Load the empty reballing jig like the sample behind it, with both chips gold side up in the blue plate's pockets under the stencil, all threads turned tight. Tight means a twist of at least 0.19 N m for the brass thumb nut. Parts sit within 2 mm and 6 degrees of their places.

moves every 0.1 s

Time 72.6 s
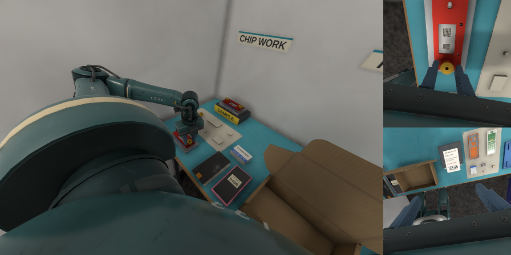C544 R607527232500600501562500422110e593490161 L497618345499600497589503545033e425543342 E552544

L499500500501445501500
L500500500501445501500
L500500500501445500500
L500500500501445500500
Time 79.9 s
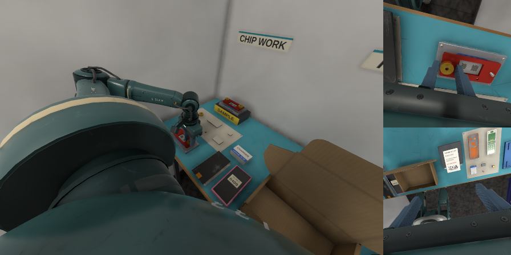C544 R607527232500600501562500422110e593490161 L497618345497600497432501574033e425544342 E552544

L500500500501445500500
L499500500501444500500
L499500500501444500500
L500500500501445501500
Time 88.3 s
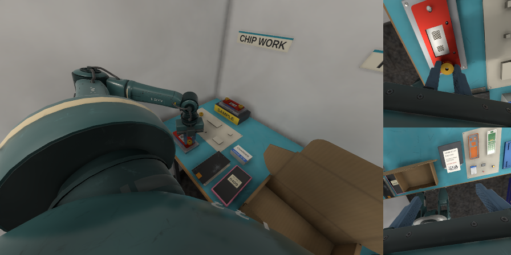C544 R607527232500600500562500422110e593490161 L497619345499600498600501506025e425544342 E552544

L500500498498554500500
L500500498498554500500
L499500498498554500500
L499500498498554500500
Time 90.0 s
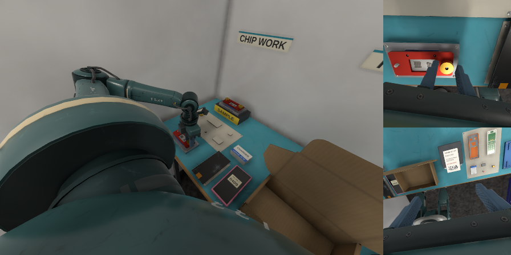C544 R607527232500600501562500422110e593490161 L497619345499600496543497410035e425544342 E552544

L499500500
L500499500
L501493503
L502487507500498500500
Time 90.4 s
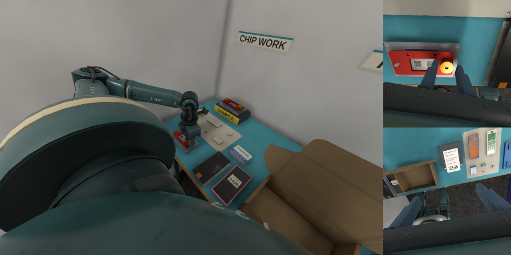C544 R607527232500600501562500422110e593490161 L497617345499600496543497410035e425543342 E552544

L505488518501488500500
L508493527503476500500
L510497535505467499500
L511499539506463499500
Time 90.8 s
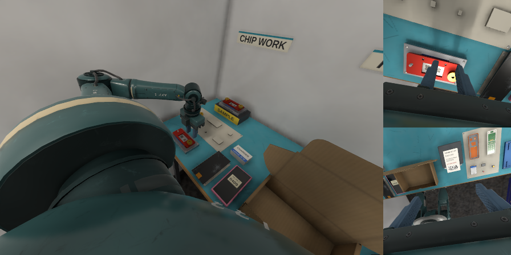C544 R607527232500600501562500422110e593490161 L500614356499600500569501428035e427548343 E552544

L512500540506461498500
L512500540506461497500
L511500540506461496500
L511501540506461496500
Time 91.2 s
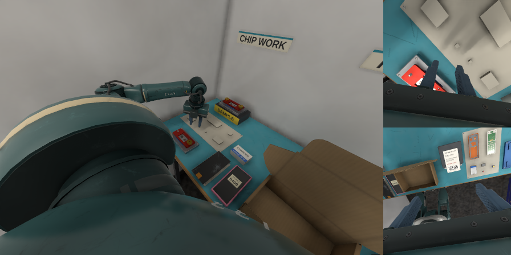C544 R607527232500600501562500422110e593490161 L505614371499600507595503470035e434558345 E552544

L511501540506461495500
L511501540506461494500
L511501540506461494500
L511502539506462494500
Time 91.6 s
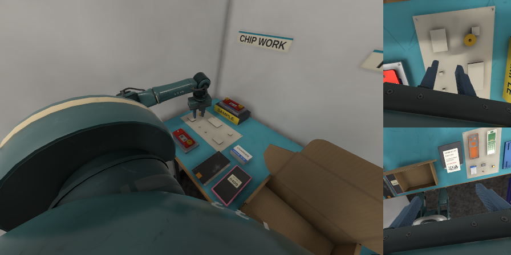C544 R607526232501600501562500422110e593490161 L511615391499599515594496535035e445565347 E552544

L511504537506464493500
L509506534505468493500
L506510524504479495500
L502512513503490497500
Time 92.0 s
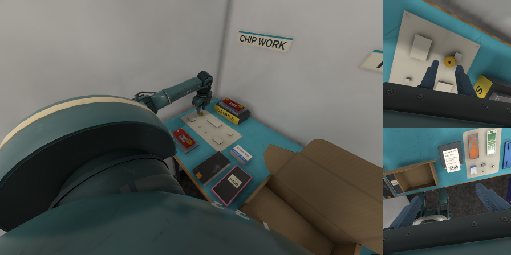C544 R607527232500600501562500422110e593490161 L515617405499598521568486572035e455569348 E552544

L501508505502496499500
hold
L500500500
L500500500500501500500
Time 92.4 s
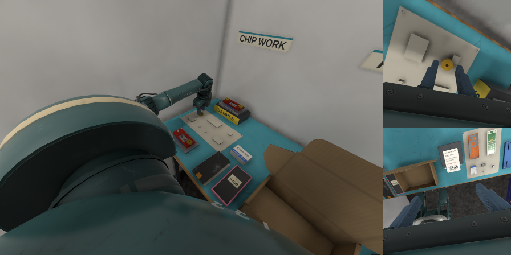C544 R607527232500600501562500422110e593490161 L515619406498597523565484574035e456570348 E552544

L500500500
hold
L500501500
L501505500
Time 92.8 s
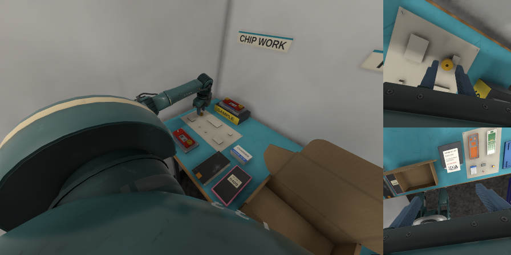C544 R607527232500600501562500422110e593490161 L515620406499597523566484574035e456570348 E552544

L502510501500501499500
L502513501
L501512502500501499500
hold
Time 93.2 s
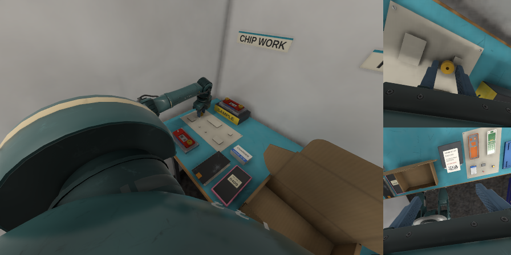C544 R607527232500600501562500422110e593490161 L516625407500597522566483573035e456572347 E552544

L500502500
L500500500
L500500500500500500496
hold
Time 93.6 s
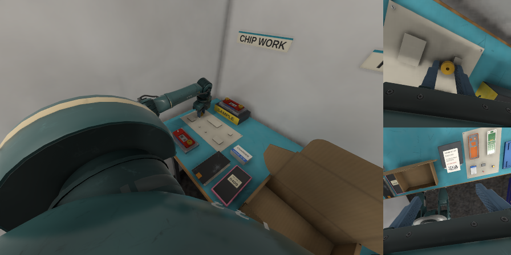C544 R607527232500600501562500422110e593490161 L516625407500597523566483573031e456572347 E552544

L500499500500500500496
hold
L500500500500500500496
hold
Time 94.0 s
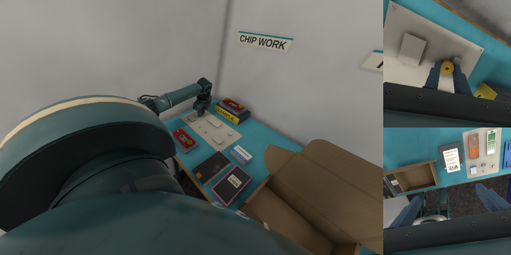C544 R607527232500600501562500422110e593490161 L516625407500597523566483573025e456572347 E552544

L500500500500500500496
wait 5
L500491500
L498483499500498499500
L492479491499487497500
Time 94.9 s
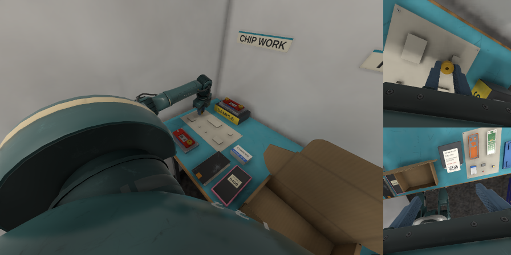C544 R607527232500600501562500422110e593490161 L515620406501597522564482575025e455570348 E552544

L485482481497476495500e481498497
L479488473495467494500
L475494468495462493500
L473497466495461493500
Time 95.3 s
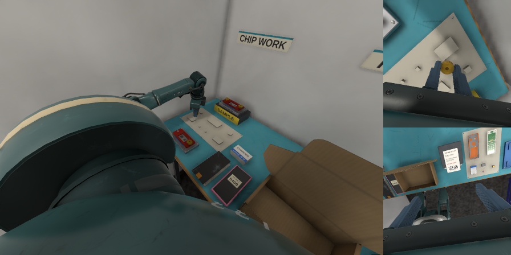C544 R607526232500600500562500422110e593490161 L505615394500599516518484597025e444569345 E552544

L473498466495461494500
L473499465494460495500
L475499466494462496500e469481490
L481499474496471497500e477482492
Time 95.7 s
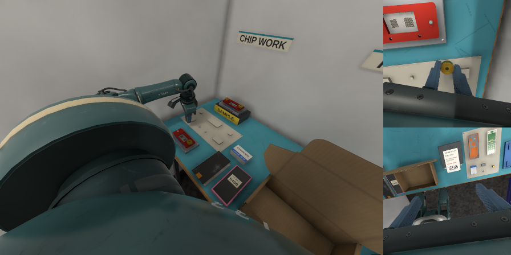C544 R607526232500600501562500421110e593490161 L494615380499600508462493592025e429562341 E552544

L487500483497480499500e484478496
L491500487498485499500e488468500
L491500488498486499500e490469500
L492500487498486499500e491488496
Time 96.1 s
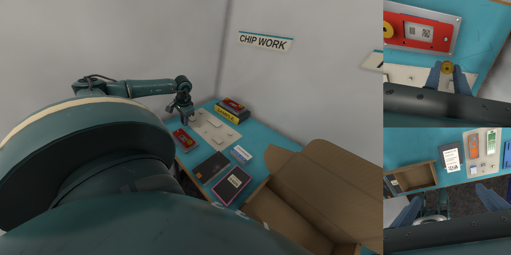C544 R607526232500600500562500421110e593490161 L489614374499600504440496580025e423550340 E552544

L488500482497481499500e488518487
L480501475496471499500e482539475
L476501474496469500500e482538472
L482502480497477500500e488524479
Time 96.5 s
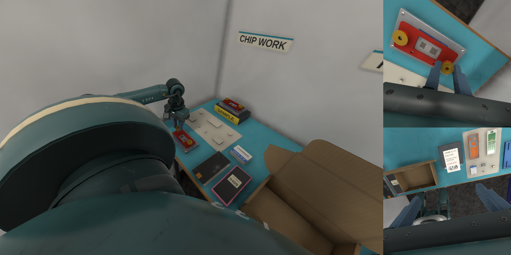C544 R607527232500600501562500422110e593490161 L482615364499600498415500552025e417562331 E552544

L490503489498488501500
L496501496500495501500
hold
L500500500
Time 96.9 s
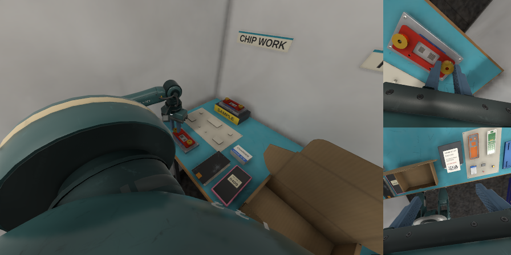C544 R607526232500600501562500422110e593490161 L480615362498600498411500546025e415565328 E552544

hold
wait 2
L501500502
L503500504
L503501505
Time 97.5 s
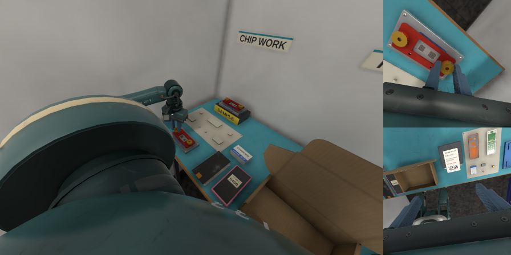C544 R607526232500600501562500422110e593490161 L481615363498600498411500546025e415564329 E552544

L503501505
L503501505
L503500505
L503501503500501499500
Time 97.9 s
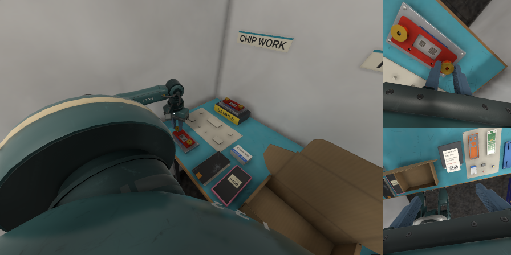C544 R607526232500600501562500422110e593490161 L482616365498600498411500546025e416563331 E552544

L501502501
L500504500
L500505500
L500505500
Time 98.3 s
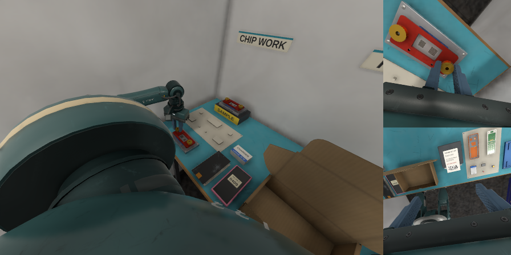C544 R607526232500600501562500422110e593490161 L482617365499600498411500546025e417563331 E552544

L500506500
hold
L500500500
hold
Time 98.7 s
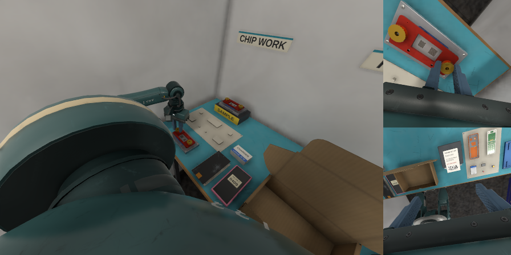C544 R607527232500600501562500422110e593490161 L482618365499600498411501546025e417563331 E552544

hold
hold
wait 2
L500500500499522501500
L500500500499544501500
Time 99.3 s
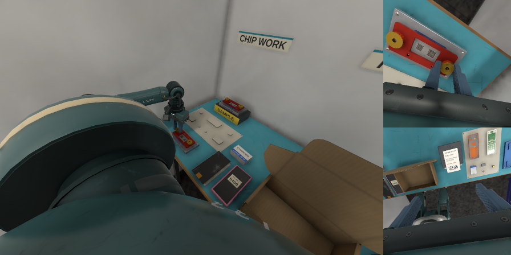C544 R607526232500600501562500422110e593490161 L482618365499600497424501565025e417562331 E552544

L501500500499552500500
L501500500499552500500
L501500500499553500500
L501500500499553499500
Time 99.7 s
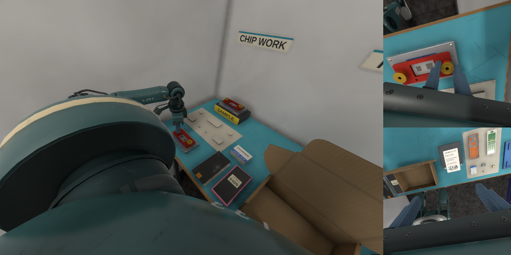C544 R607526232500600501562500422110e593490161 L482618365498600498491502600025e416559332 E552544

L501500500499553499500
L501500500499553499500
L501500500499553500500
L501500500499552500500
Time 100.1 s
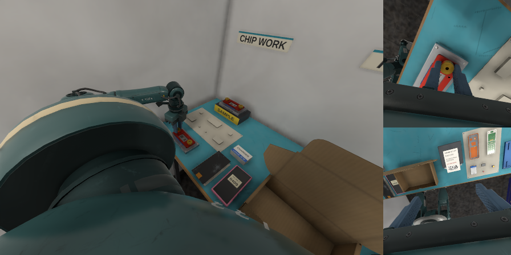C544 R607526232500600501562500422110e593490161 L482618365499600498564502577025e416557332 E552544

L502500500498552500500
L502500500498553500500
L502500501499553499500
L502500501499553499500e500493502
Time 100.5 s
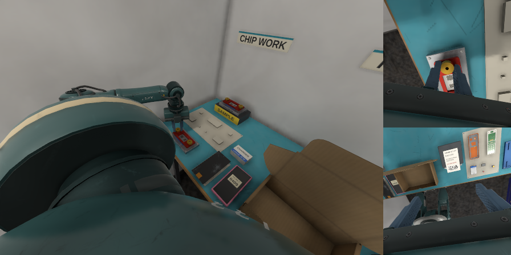C544 R607526232501600501562500422110e593490161 L482618365499600497600501510025e416556333 E552544

L502500500499553499500
L502500500499553499500
L502500500499553499500
L503500500499549499500
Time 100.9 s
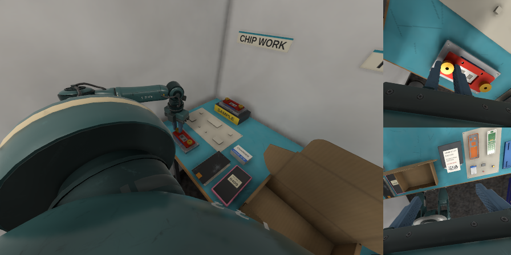C544 R607526232501600501562500422110e593490161 L482618365499600497578499437025e416554333 E552544

L503500500499531499500
hold
L503500500500502499500
hold
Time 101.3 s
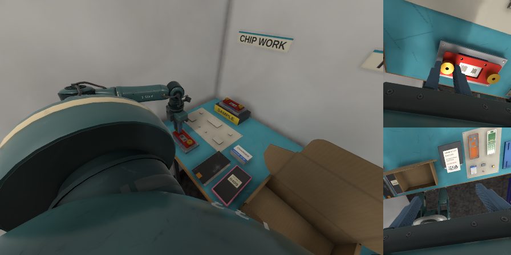C544 R607526232501600501562500422110e593490161 L482618365499600497564498423025e416553334 E552544

L500500500500500500500
hold
hold
hold
L502500500500498499510
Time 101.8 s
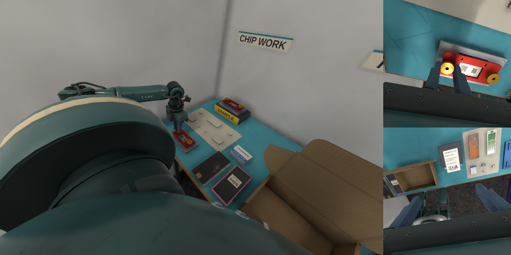C544 R607526232500600501562500422110e593490161 L481618365499600497564498423025e416553333 E552544

L503500500500494499508
L502500500501477499500
L500500500501459500500
L500501500501449500500
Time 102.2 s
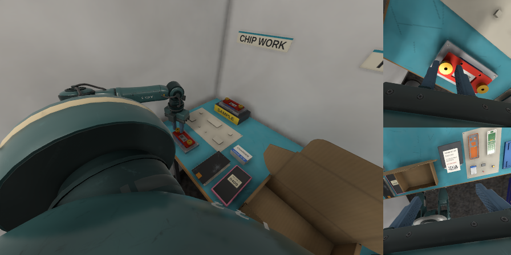C544 R607526232500600501562500422110e593490161 L482618365500600497590499457033e416554333 E552544

L500500501501446500500
L499500501501446500500
L499500500500446500500e500503499
L500500500501446500500
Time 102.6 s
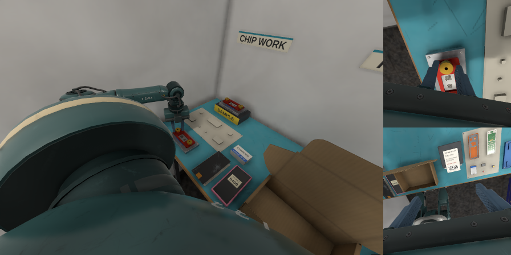C544 R607526232500600501562500422110e593490161 L482618365500600497594501535033e416556332 E552544

L500500500501446500500
L499500500501446500500
L499500500501446500500
L500500500501446500500e500503499
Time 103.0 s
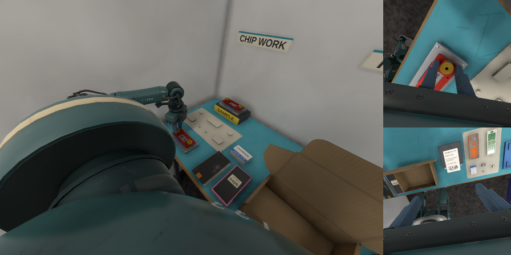C544 R607527232500600501562500422110e593490161 L482618365500600498540502592033e416559332 E552544

L500500500501445500500
L499500500500445500500
L499500500500446500500
L499500500501446501500
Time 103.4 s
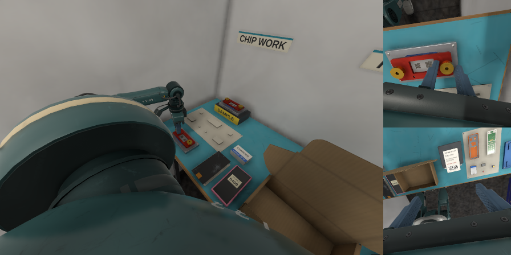C544 R607527232500600501562500422110e593490161 L482618365499600497461502592033e416561331 E552544

L500500500501446501500
L500500500501446500500
L499500500501446500500
L499500500501446500500
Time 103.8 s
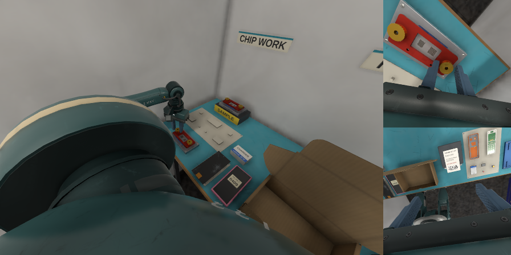C544 R607527232500600501562500422110e593490161 L482618365499600497411500545033e417566330 E552544

L499500499501446500500
L500500500501445501500
L500500500501446501500e502502501
L500500500501446500500e499497501
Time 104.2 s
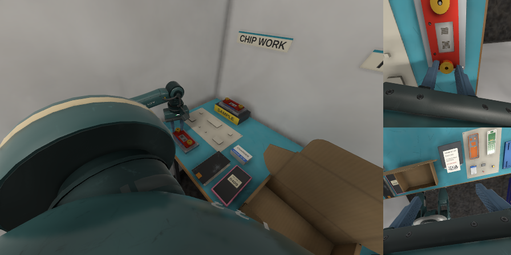C544 R607527232500600500562500421110e593490161 L482618365499600497409497458033e418570329 E552544

L500500500501446500500
L500500500501446500500e500499500
L500500500500450500489
L500500500500469500500e500500500
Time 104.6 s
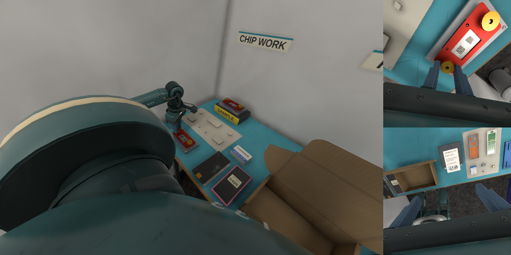C544 R607527232500600501562500422110e593490161 L482618365500600496462496408025e418570329 E552544

L500501500500493500500
L500501500500521500500
L500501500499542500500
L500501500499551500500
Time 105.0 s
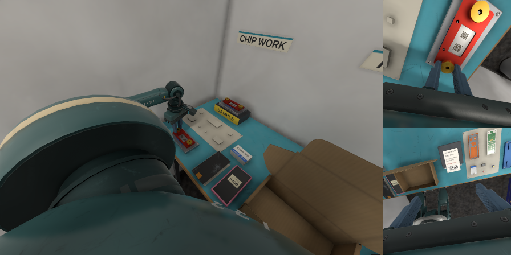C544 R607527232500600501562500422110e593490161 L482618365499600496438497422025e418567329 E552544

L500500499499554500500
L500500499499554500500
L500500499499554500500
L500501499499555500500
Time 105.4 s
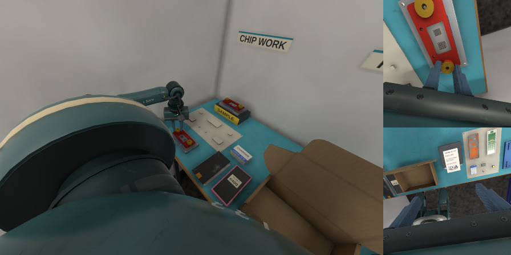C544 R607527232500600501562500422110e593490161 L482618365499600497400499500025e417563331 E552544

L500501499499555500500
L499501499499554500500
L499500499499554500500
L499500499499554501500
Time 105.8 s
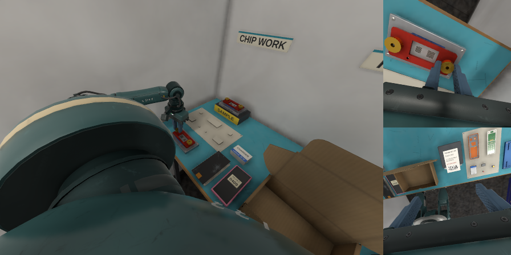C544 R607527232500600500562500422110e592490161 L482618365500600498431501572025e416560331 E552544

L499501499499554501500
L499500499499554501500
L499500500499554501500
L499501500498554500500
